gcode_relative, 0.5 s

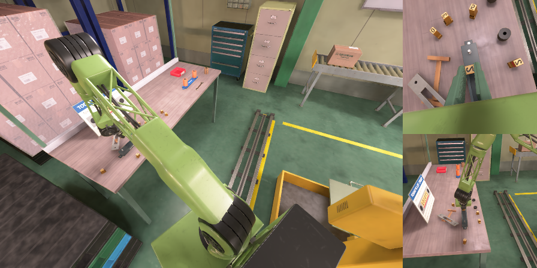R 897 42 64, 25 -52 -82, -90 -44 1, 18. Base. Camera 2 146 886, 53 -42 -73, -62 -78 0

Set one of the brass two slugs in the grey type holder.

G91 G1 X-2.5 Y0.7 Z-8.4 A-0.6 B-0.2 C-0.7 S10.0
